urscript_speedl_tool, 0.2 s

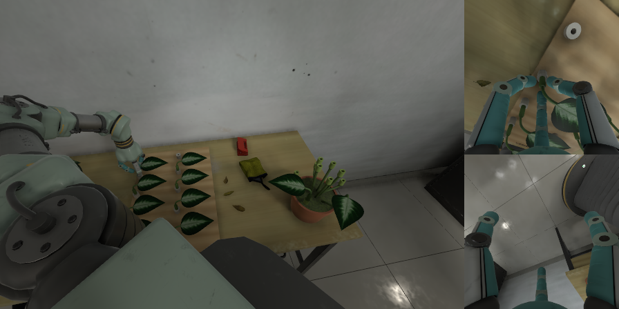R 478 499 -181, 0 100 0, -65 0 76, 142, tips 0 -82 147, 71 41 147, -71 41 147. L -399 636 519, -6 100 -1, 35 3 94, 21, tips 0 18 146, 16 -9 147, -17 -9 147. Base. Head 40 46. Camera 699, 0 72 69, 100 0 0

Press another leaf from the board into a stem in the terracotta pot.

speedl(in_tool([0.000, 0.000, 0.000, 0.00, 0.00, 0.00]), a=5) # right
rq_move(0) # right
set_thumb([0.000, 0.000, 0.000]) # right
set_index([0.000, 0.000, 0.000]) # right
set_middle([0.000, 0.000, 0.000]) # right
speedl(in_tool([-0.004, 0.001, 0.027, 0.00, 0.00, 0.00]), a=5) # left
rq_move(231) # left
set_thumb([0.000, -0.020, 0.000]) # left
set_index([-0.015, 0.009, 0.000]) # left
set_middle([0.015, 0.007, 0.000]) # left
set_base([0.000, 0.000, 0.00])
set_head([0.00, 0.00])
